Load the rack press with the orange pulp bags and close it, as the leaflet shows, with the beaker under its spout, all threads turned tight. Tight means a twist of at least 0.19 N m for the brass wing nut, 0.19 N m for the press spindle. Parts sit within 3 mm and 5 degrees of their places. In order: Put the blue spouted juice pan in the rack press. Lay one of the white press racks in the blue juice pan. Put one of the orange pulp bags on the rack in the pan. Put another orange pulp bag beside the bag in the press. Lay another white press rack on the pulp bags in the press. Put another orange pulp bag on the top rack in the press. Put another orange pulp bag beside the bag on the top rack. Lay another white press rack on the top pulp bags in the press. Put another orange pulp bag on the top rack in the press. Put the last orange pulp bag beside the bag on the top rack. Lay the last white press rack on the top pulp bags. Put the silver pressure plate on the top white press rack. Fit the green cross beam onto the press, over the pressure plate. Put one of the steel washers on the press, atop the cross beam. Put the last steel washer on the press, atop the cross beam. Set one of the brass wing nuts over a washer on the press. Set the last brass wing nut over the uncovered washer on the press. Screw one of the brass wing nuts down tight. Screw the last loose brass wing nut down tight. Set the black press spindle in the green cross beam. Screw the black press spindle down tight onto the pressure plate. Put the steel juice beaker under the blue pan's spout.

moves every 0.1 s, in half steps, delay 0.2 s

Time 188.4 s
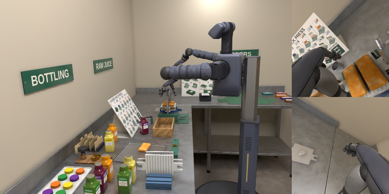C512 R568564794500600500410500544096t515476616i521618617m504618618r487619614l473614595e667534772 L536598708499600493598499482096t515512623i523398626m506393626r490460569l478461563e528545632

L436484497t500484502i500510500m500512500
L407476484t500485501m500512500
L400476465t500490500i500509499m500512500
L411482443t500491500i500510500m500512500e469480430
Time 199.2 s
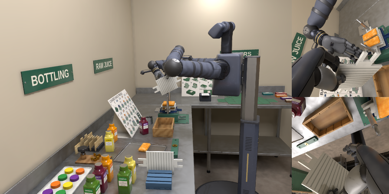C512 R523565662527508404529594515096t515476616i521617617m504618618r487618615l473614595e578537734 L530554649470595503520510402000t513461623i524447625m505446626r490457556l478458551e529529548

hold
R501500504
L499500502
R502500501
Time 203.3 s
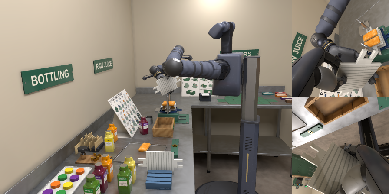C512 R527567646524493403538593503096t515484621i521613620m504608624r487612619l472606601e577547731 L530554649470595504520510402005t516464624i524444625m508444625r490457556l478458551e529528548

Lt499504500r500502506l500501504
Lt499501500i499498500m498499500r500501504l501501503
Lm499500500r500500503l500499504
Rt498505501i499492503r501496501 L506486500t500500501r500500502l501501504
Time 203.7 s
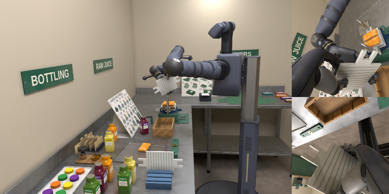C512 R527567646524493403538592503096t516485621i521613620m504608624r487612619l472606601e577547731 L530554649470595504520510402019t516471624i524437626m508436625r490460560l478460554e529528548

L513462500r500500502l501501504
L509448490501496498500r500500502
L496446474500488494500r500500502
R510498507508494502500 L470456453499482489500r500500502
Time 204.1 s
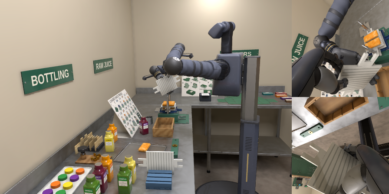C512 R527567646524493403538592503096t516484621i521612620m504608625r488611619l472606601e577547731 L532547648470595504521510403020t515471625i523436625m507436625r490460563l479461559e530525549

R530500518519482508500 L446474437500476487500r500500502
R542500525526474510500 L429492430500470487500
R546500529528470511500 L422506432500470485500
R546502529528470513500 L421522443502470486500
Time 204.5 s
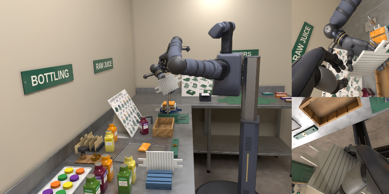C512 R532568650534505406533593517096t516484620i521612620m504608625r488611619l472606601e577542732 L522541636478598499538507408020t515471625i523436625m507436625r490460566l479461559e535527541

R546504529527470514500 L423540451502470486500
R543504530526472516500 L427556457502468486500e520520477
R539504531526472516500 L431564460504468487500e520520477
R536504532526470518500 L434568461505468489500e518518481
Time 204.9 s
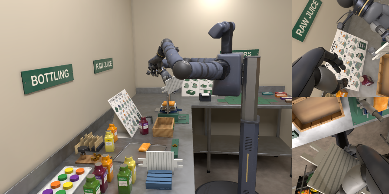C512 R543569656552528419517590541096t516484620i521612620m504608625r488611619l472606601e578535734 L505549625490600497559503419020t515471625i523436625m507436625r490460566l479461559e540532534

R534504533523470520500 L437572460506470487500
R533504537521472521500 L453556469505478491500
R531502543521472521500e516462515 L477526485501488496500
R526500546520470523500 L496504499
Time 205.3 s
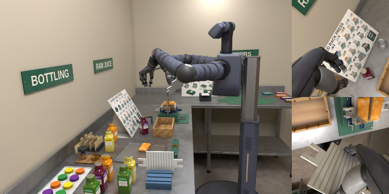C512 R550571664561549438493581558096t516484620i521612620m504608625r488611619l472606601e581528736 L493563617500600500574500433020t515471625i523436625m507436625r490460566l479461559e543536530

R523498547520470525500
R519498548518472524500t497506501i501492503m501494501e527460521
R513494548515472526500e533448521
R506492548515472527500e535454521
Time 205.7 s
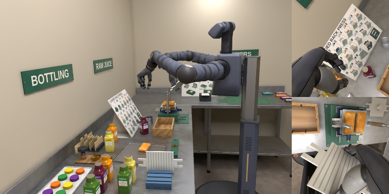C512 R555572675562567460467569564096t516484620i521612620m504608625r488611619l472606601e586520740 L492564617500600500575500434020t515471625i523436625m507436625r490460566l479461559e543536530

R500492548514472529500
R494494548512472529500
R487492548510472528500
R482496547508472530500
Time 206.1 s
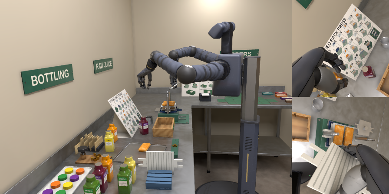C512 R556571685554581478443555562096t515484620i522612620m504607625r488611619l472606601e592513744 L492564617500600500575500434020t515471625i523436625m507436625r490460566l479461559e543536530

R476500545506470529500
R473506542506470529500
R469512539503472530500
R469518539501472532500
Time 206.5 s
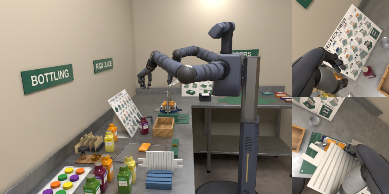C512 R550571696539592493421537549096t515484620i522612620m504607625r488611619l472606601e599513751 L492564617500600500575500434020t515471625i523436625m507436625r490460566l479461559e543536530

R467524540499472531500t499507502i499493503r500496502
R464532541499472531500
R461542547497472530500
R469538539497478524500
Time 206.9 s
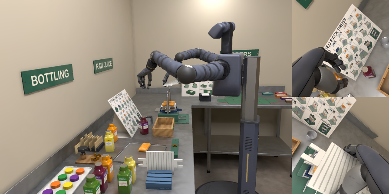C512 R542576704517599500406516531096t515484620i522612620m504607625r488611619l472606601e607518759 L492564617500600500575500434020t515471625i523436625m507436625r490460566l479461559e543536530

R486520519r500495502
R497504503
hold
hold
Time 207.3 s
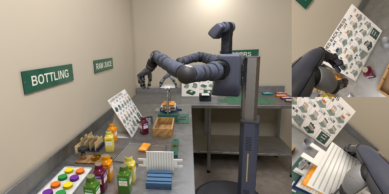C512 R537582711504600500402504519096t516484621i521613620m504607625r487611620l472606601e615526765 L492564617500600500575500434020t515471625i523436625m507436625r490460566l479461559e543536530

hold
R500514500499500502500
R500528500
R500542500500498500500
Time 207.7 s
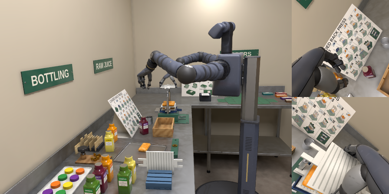C512 R537582711504600500402504519096t516484621i521613620m504607625r487611620l472606601e615526765 L492564617500600500575500434020t515471625i523436625m507436625r490460566l479461559e543536530

R500546500
R500548500
R501546498
R501538498
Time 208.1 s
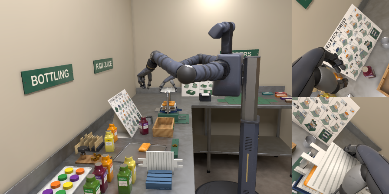C512 R537593711503600500402503518096t516484621i521613620m504607625r487611620l472606601e614532766 L492564617500600500575500434020t515471625i523436625m507436625r490460566l479461559e543536530

R500526500
R500520500
R500518500
R500512500
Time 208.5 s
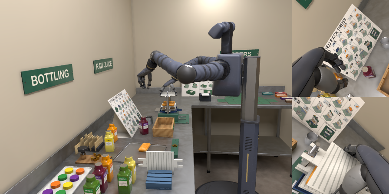C512 R537599710503600500402503518096t516484621i521613620m504607625r487611620l472606601e613536766 L492564617500600500575500434020t515471625i523436625m507436625r490460566l479461559e543536530

Rt497507501r501495502
R500500500
hold
Rr500494502
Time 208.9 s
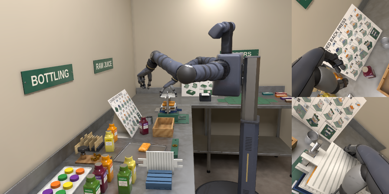C512 R536601710503600499402503518096t516484620i521613620m504607625r488611620l472606601e613537766 L492564617500600500575500434020t515471625i523436625m507436625r490460566l479461559e543536530

hold
R501498498
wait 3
R500526500502500501500e494506498
R500552500
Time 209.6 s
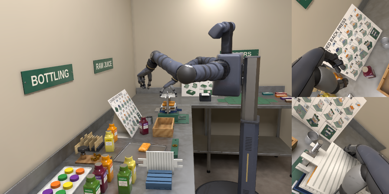C512 R537601710503600499402503518096t516484620i521613620m504607625r487610620l472606601e613537766 L492564617500600500575500434020t515471625i523436625m507436625r490460566l479461559e543536530

R500558500
R502552501
R500536500
R500522500
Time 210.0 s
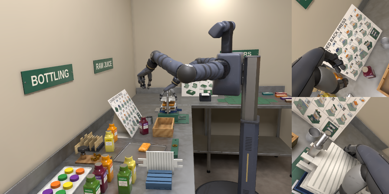C512 R536611710503600500402503518096t516484620i521612620m504607625r487610620l472606601e612543765 L492564617500600500575500434020t515471625i523436625m507436625r490460566l479461559e543535530

R500508500
hold
Ri501492503m500495501r501494502
hold
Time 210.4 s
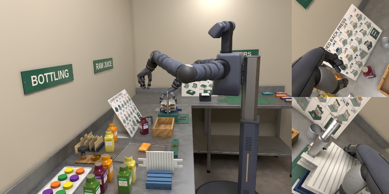C512 R536615710503600500402503518096t516484620i522612620m504607625r488610620l472606601e611545765 L492564617500600500575500434020t515471625i523436625m507436625r490460566l479461559e543535530

Li500499500
Lt500508501i501489501m500496501r500500501
Lt498529501i501467498m500478501r500501512l500501504
Lt498547494i499450490m499460496r497477541l499494529
Lt500555483i498448482m498447487r496434546l494460545
Lt500539482i497466484m497457484r497411524l488422527
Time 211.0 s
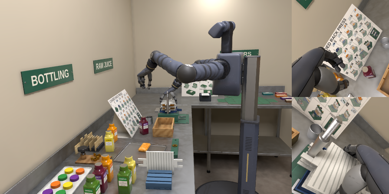C512 R536615710503600500402503518096t516484620i522612620m504607625r488610620l472606601e611545765 L492564617500600500575500434052t514487626i525416626m507424627r490461573l479462562e543535530

Lt500521486i498482489l491420497
Lt501508493m499487492r501467489l494453482
Lt501503497r501490494l502486489
Rt498505501i500494502m500496501r500495501 Ll501495494
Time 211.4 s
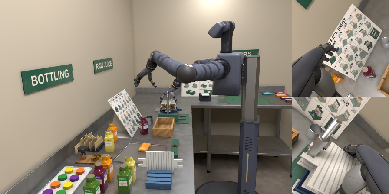C512 R536615710503600500402503518096t516484620i522612620m504607625r488610620l472606601e611545765 L492564617500600500575500434096t514534608i521372608m504374611r487375608l468384594e543535530

Rt499502500i500498500m500499500r500498501 Ll501496495
Rt500499500i500501500m500501500r500501500l500501499 Ll499496495
Rt500498499i500503499m500502499r500503499l500502498
Rt499497498i500504498m500503498r500503498l500504497
